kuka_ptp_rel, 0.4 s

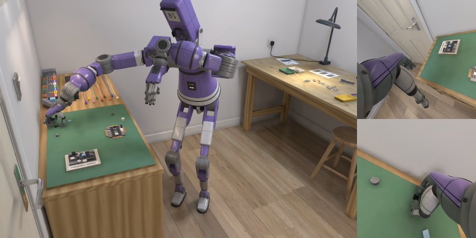R joints 101 71 -81 68 52 -61 70, 547 -602 7, 0 0 -100, 51 -86 0, 12, tips 18 28 106, 17 66 107, 7 43 74, -10 40 66. L joints 132 16 -78 99 66 -98 79, 532 -39 250, 0 0 -100, -100 0 0, 96, tips 15 12 123, 21 -106 124, 4 -106 125, -13 -107 122. Torso joints 364. Base. Camera 1662 457 766, -84 -28 -46, -31 95 0

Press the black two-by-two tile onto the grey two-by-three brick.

R: GRIP(4.1)
R: SET_thumb({thumb_x 0.1, thumb_y 5.1, thumb_z -0.1})
R: SET_index({index_x 0.9, index_y -5.4, index_z 0.5})
